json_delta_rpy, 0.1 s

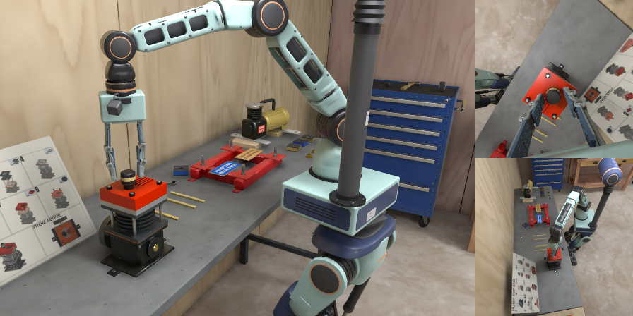R 298 513 247, 0 0 -100, 47 88 1, 48. Base. Camera -493 1010 605, 63 -70 -34, -74 -67 2

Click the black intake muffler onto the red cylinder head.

{"arm": {"position": {"x": -2.7, "y": -4.7, "z": 17.6}, "rotation": {"roll": 0.2, "pitch": 0.0, "yaw": 0.0}, "grip": 0.49}}
